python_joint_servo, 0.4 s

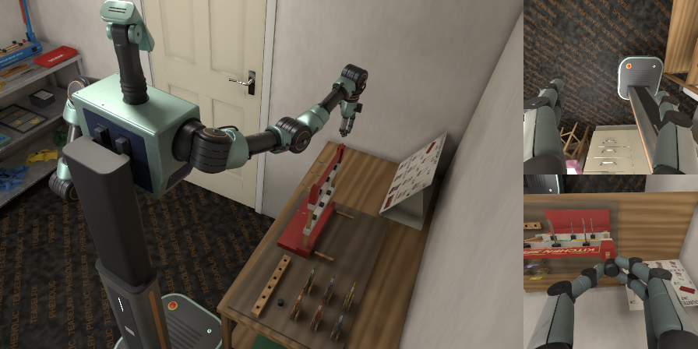R joints 69 15 45 5 -110 -19, 681 -393 450, 7 -2 -100, 99 12 7, 12, tips 0 -16 145, 12 14 146, -12 13 147. L joints -32 4 135 1 -103 89, 243 255 185, 0 4 -100, -5 -100 -4, 126, tips 0 75 145, 12 -74 147, -12 -74 147. Torso joints 916. Base. Camera -573 -780 1329, 65 38 -66, 55 -84 5
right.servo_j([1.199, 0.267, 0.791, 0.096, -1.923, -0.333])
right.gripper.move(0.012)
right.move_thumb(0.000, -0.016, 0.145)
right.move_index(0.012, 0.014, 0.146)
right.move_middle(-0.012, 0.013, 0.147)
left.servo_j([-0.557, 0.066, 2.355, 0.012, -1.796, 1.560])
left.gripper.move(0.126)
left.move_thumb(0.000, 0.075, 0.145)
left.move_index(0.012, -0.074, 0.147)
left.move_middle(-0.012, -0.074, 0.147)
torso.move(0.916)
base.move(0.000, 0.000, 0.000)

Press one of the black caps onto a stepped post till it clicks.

right.servo_j([1.249, 0.262, 0.654, 0.087, -1.903, -0.308])
right.gripper.move(0.000)
right.move_thumb(0.000, -0.004, 0.141)
right.move_index(0.012, 0.005, 0.143)
right.move_middle(-0.012, 0.004, 0.143)
